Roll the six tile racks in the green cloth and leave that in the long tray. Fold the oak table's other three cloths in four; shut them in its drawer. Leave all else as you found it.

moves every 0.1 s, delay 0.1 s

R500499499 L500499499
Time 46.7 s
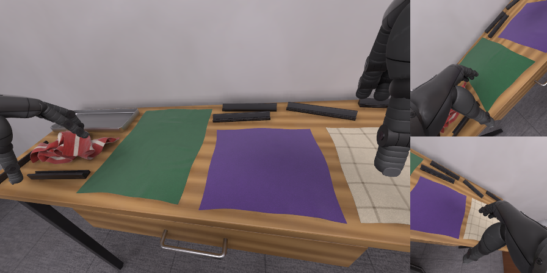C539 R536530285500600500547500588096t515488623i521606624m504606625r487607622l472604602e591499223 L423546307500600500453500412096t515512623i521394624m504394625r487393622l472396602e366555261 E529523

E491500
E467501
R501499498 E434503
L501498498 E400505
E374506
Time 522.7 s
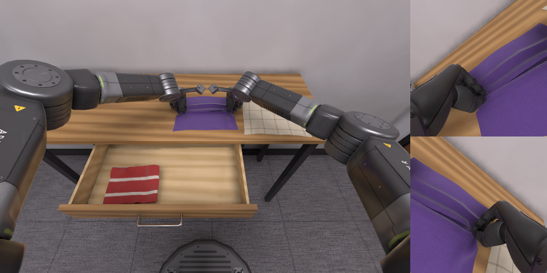C552 R525636391495600501499499600000t515540623i521549625m505550624r487547622l472549609e579577306 L476636390505600501501501400000t516466624i522453625m503454625r487453621l472451609e426554311 E500550

R500503499 L500503499
hold
hold
R501503499
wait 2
Rt503523490i499488495m499496498r500504500l499503501 Lt502473489i498512494m502503497r499496501l499497501
Rt501501498i500508501m498513502r499515502l496515503 Lt500494497i500490502m500487501r499483503l496485503
Rt500476501i500527502m499528502r499535501l498531502 L499503499t500519501i501470502m500467502r499467502l498468502
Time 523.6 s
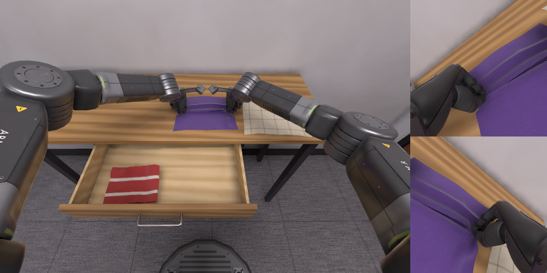C552 R525636391494600501499499600000t515540623i522549625m504550624r487549622l471551610e579577306 L476636390505600501501501400000t515465624i519451625m503452625r487451622l471449610e426554312 E500550

Rt500465501i499533501m500530501r500532500l501532499 Lt501530501i503465501m500463501r500470500l502470500
Rt500467501i498530499m501526500r502520498l502521498 Lt500531501i501468498m502467499r502481498
Rt500484500i498526496m501523498r501511498l502512497 Lt500515499i501476495m502476497r501489498l503489497
Rt500494500i499517497m500518499l502506498 Li500493498m502484497r501493499l501493498
Rt500497500i501503500m500513499 Lt500503500i500501501m500497500
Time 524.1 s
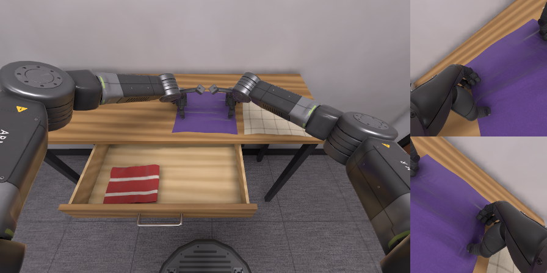C552 R525637391495600501499499600068t515507624i520590624m505589624r487586622l471587610e579577306 L476637390505600501501501400070t515493624i521408624m505408624r487415622l473415610e426554311 E500550

Rt500497500i501495502m500499501 Lm499505502
Ri501493502m500493502 Lt500502500m499507502
Rt500506500i500495501m500497501r500498500l499502499 L500502498m499505501
Rt500517499i500492500m500497500 Lt500498500i500501500m500501501r500502500l500501500
R500503498t501528497i500488499m500494500l499502499 L500503498t500491500i500505500m500502500r500504500l500504500
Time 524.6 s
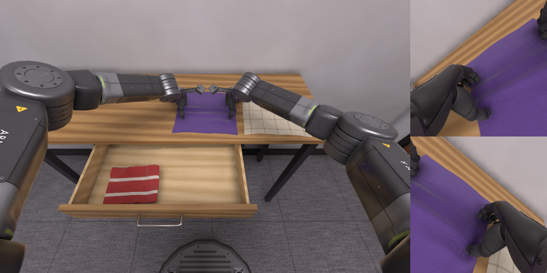C552 R525636391495600501499499600067t515508624i521587626m504593625r487587622l473586610e579577306 L476637390505600501501501400069t515495624i521412625m504410625r488412622l472411609e426554311 E500550

Rt502527496i500487499m500492500r500498500l499501499 Lt501485500i500508500m500503500r500504500l500503500
R500504499t501514497i500491499m500491500r500493500l499497499 L500504498m500504500r500504500l499501499
Rt500502500i500495500m500491500r500490500l499494499 Lt500491500m500504500r500504500l499501498
Rt499496502r500490500l500493498 Li500503500m500505500r500506500l499502498
Rt499494502l500495499 Lt500498500r500505500l500503498
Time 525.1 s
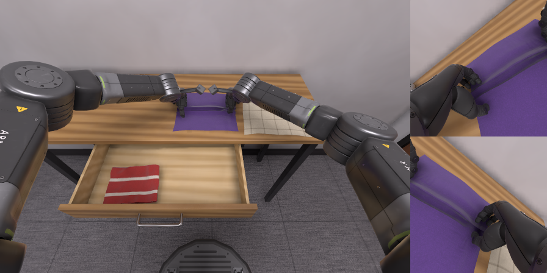C552 R525637391495600502499498600029t516533621i521572625m505583624r487578622l472579610e579578306 L476637390505600501501501400052t515484624i521420625m504414625r488419622l473419611e426554312 E500550

Rm499496501r500496500l500496500 Lr500504500l500502499
Rt499496501r500497500 Lm500502500r500503500l500502500
R500504498t499496501i500501500 Lt500499500
Rl500499500 L500503499l500501500
Rt500496501r500499500 Ll500501500
Lr500501500
R500504497 Lt500499500
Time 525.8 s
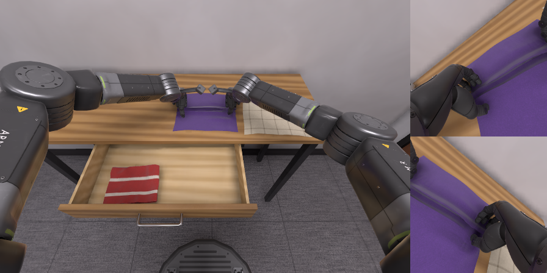C552 R525637391495600502499498600033t515528623i521572625m504580625r487571622l472574609e579578306 L476637390505600501501501400050t515484624i521422625m504418625r488425622l473423609e426554312 E500550

L499504498
Rt500496501
R500503498
L500503499
R500504498
hold
L500504498
hold
hold
R500503498
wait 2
R500503497501500500500t500504499i500497500m500498500 L499503498502500500500t501493499i500504499m500503500
R500503495504500500500t501514497i500492499m500495500 L499502496505500500500t501482497i500509499m500506500
R500502494506500500500t502524492i500487497m501492499l500499500 L499502495507500500500t502471493i499514498m500508499l500501500
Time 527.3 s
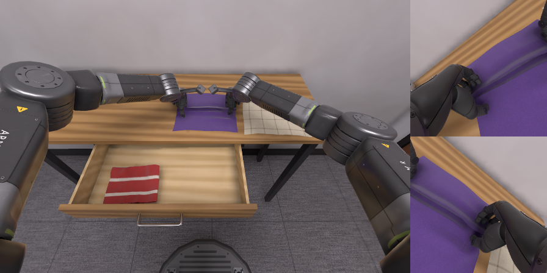C552 R525637391495600502499498600031t515529623i521570625m504578625r487571622l472574609e580578306 L476637390505600502501502400045t515482624i521424625m504419625r488425622l473423609e425554312 E500550

R500501495507500500500t502524491i500486497m501491499r500498500l500498500 L500501495508500500500t502472492i499515497m500509498r500503500l500503500
R499501494506500500500t502517493i499489497m500492499r500496500l500496500 L501500494507500500500t502480494i500513497m500509499r500506500l500506500
R500501492504500500500t500505499i499494499r500495500l500495500 L500499492t501489497i500510498m500509499r500508500l500507500
R500501490t500498502i500496499m500499500r500495500l500495500 L500500490m500507500r500507500l500507500
R500501489t500495503i500497500m500500501r500496500l500496500 L500501489t500499501i500507499r500506500l500506500
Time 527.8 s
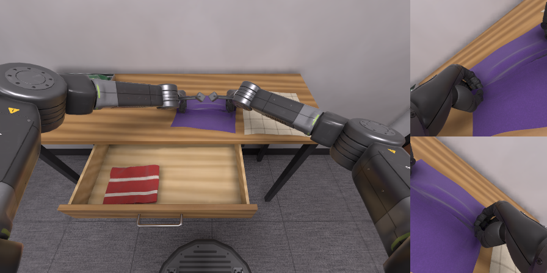C553 R525637389495599511499489599000t516549617i520561623m504568623r487567622l472570609e583580303 L476637388505599511501511401002t517452617i521439623m504432623r488431622l472429609e422554310 E500550

R500502490t500492504i500499500m500501501l500497500 L500502489t499504503i500504500m500502501r500505500l500505500
R500502490t500492504i500500501r500498500 L499502489t499506503i500503500r500504500l500504500
R500503490t499493503i500502501l500498500 L499503489t499507503i500502500r500504499l500504500
R500503489t499493503 L499503489t499507503i500500501m500500501
R500504489t499492503m500500501r500499500 L500503489t499507503i500499501
